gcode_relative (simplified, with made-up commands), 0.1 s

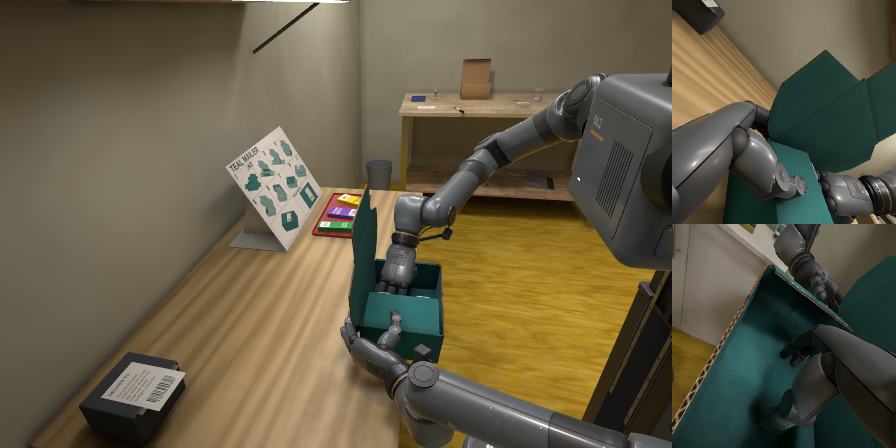R 449 -18 898, 2 1 -100, 23 97 1, 76, tips 17 -2 123, 28 92 125, 6 90 124, -17 93 121. L 492 113 968, 2 -100 1, -99 -2 11, 60, tips 20 -9 124, 27 -85 125, 6 -86 125, -16 -86 121. Base. Camera 417 685 1506, 22 -85 -49, -97 -22 -4

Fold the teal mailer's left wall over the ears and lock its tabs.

T1 G91 G1 X0.0 Y0.0 Z0.0 A0.0 B0.0 C0.0 S74.4
T2 G91 G1 X1.9 Y0.4 Z-2.6 A1.5 B-0.5 C-0.1 S59.4
T2 M100 (thumb) -0.9 0.3 0.0
T2 M100 (ring) -0.4 -0.3 -1.0
